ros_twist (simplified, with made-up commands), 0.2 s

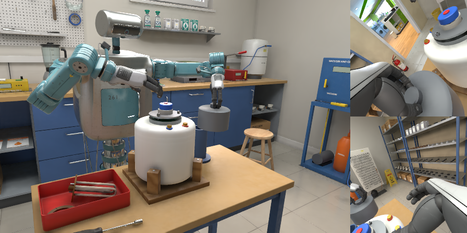R 590 -60 1113, -41 71 -57, 87 50 0, 72, tips 15 3 124, 21 90 126, 4 90 125. L 494 316 1014, 0 1 -100, -87 50 0, 31, tips 16 -21 124, 22 -69 124, 3 -66 126. Base. Camera 1330 -410 1243, -82 51 -26, 52 85 3

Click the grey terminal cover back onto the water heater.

right_twist: {linear: {x: 0.000, y: 0.000, z: 0.000}, angular: {x: 0.00, y: 0.00, z: 0.00}}
right_gripper: {position: 0.072}
right_thumb: {thumb_x: 0.000, thumb_y: 0.000, thumb_z: 0.000}
right_index: {index_x: 0.000, index_y: 0.000, index_z: 0.000}
right_middle: {middle_x: 0.000, middle_y: 0.000, middle_z: 0.000}
left_twist: {linear: {x: -0.007, y: -0.148, z: 0.183}, angular: {x: 0.02, y: -0.07, z: -0.03}}
left_gripper: {position: 0.017}
left_thumb: {thumb_x: 0.000, thumb_y: 0.000, thumb_z: 0.000}
left_index: {index_x: 0.000, index_y: 0.000, index_z: 0.000}
left_middle: {middle_x: 0.000, middle_y: 0.000, middle_z: 0.000}
cmd_vel: {linear: {x: 0.000, y: 0.000}, angular: {z: 0.00}}
